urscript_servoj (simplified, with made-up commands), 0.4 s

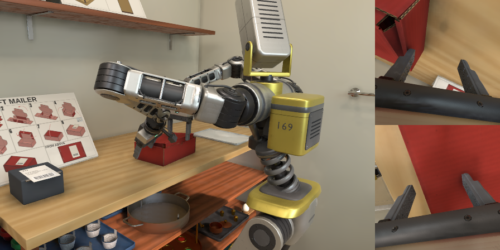R joints 112 18 -116 95 109 -69 -27, 445 -46 956, 3 0 -100, 99 10 3, 82. L joints 111 48 -126 127 -130 53 106, 455 149 932, 56 -16 -81, -10 96 -26, 75. Torso joints 401. Base. Camera -361 889 1274, 62 -76 -21, -77 -63 3
right: servoj([1.9563, 0.3070, -2.0297, 1.6515, 1.9042, -1.2124, -0.4702])
right: rq_move(65)
left: servoj([1.9337, 0.8331, -2.1936, 2.2199, -2.2621, 0.9216, 1.8557])
left: rq_move(80)
set_torso([0.401])
set_base([0.000, 0.000, 0.0000])

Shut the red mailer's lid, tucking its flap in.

right: servoj([1.9186, 0.2910, -2.0378, 1.6254, 1.9026, -1.2122, -0.4821])
left: servoj([1.9337, 0.8332, -2.1937, 2.2183, -2.2606, 0.9198, 1.8540])
